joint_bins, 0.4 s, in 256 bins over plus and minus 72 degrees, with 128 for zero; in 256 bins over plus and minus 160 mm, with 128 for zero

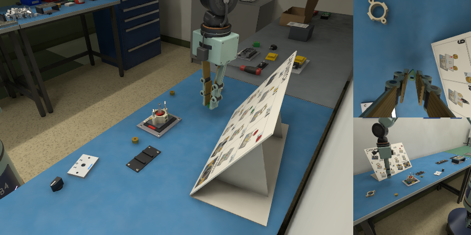R joints -23 39 95 0 45 -24, 782 318 67, 1 1 -100, 73 -69 0, 20. Torso joints 46. Base. Camera 764 -453 553, -11 80 -59, 99 13 -1

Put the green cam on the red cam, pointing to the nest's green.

128 112 149 128 124 115 25 128 128 128 128
